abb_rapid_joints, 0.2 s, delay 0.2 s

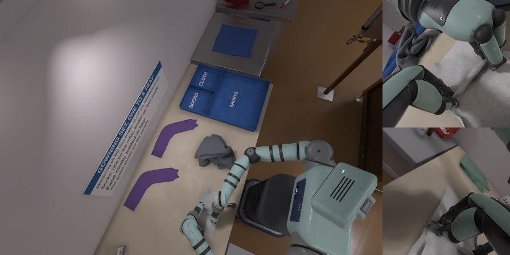R joints 74 2 -66 69 84 -63 8, 413 216 14, 1 0 -100, 9 100 0, 0, tips 9 31 104, 18 40 105, 3 43 106. L joints 53 52 -45 79 127 -88 -44, 508 207 14, 0 0 -100, 9 100 0, 0, tips 14 -30 105, 18 -41 105, 3 -41 104. Torso joints 252. Base. Camera 462 163 1213, 22 -33 -92, -92 -37 -10
T_ROB_R: MoveAbsJ [73.7,1.9,-66.5,69.4,83.8,-63.3,7.8], vmax, fine, tool0;
T_ROB_R: g_MoveTo 0.0;
T_ROB_R: Set_thumb [8.5,31.1,104.0];
T_ROB_R: Set_index [17.6,40.0,104.6];
T_ROB_R: Set_middle [3.2,42.8,106.3];
T_ROB_L: MoveAbsJ [52.8,51.6,-45.0,79.5,127.3,-87.5,-44.0], vmax, fine, tool0;
T_ROB_L: g_MoveTo 0.0;
T_ROB_L: Set_thumb [14.5,-29.9,104.8];
T_ROB_L: Set_index [17.6,-41.5,105.3];
T_ROB_L: Set_middle [3.0,-40.9,104.0];
Set_torso [251.7];
Set_base [0.0,0.0,0.0];

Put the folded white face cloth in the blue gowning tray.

T_ROB_R: MoveAbsJ [76.3,3.5,-65.3,73.0,85.8,-66.4,11.7], vmax, fine, tool0;
T_ROB_R: Set_thumb [18.9,71.8,77.6];
T_ROB_R: Set_index [14.6,14.6,87.6];
T_ROB_R: Set_middle [5.0,25.5,96.0];
T_ROB_L: MoveAbsJ [54.6,54.2,-44.6,82.8,129.6,-89.0,-40.4], vmax, fine, tool0;
T_ROB_L: Set_thumb [19.9,-72.4,76.8];
T_ROB_L: Set_index [14.6,-13.3,86.4];
T_ROB_L: Set_middle [4.7,-29.5,95.9];
Set_base [0.1,0.0,0.0];
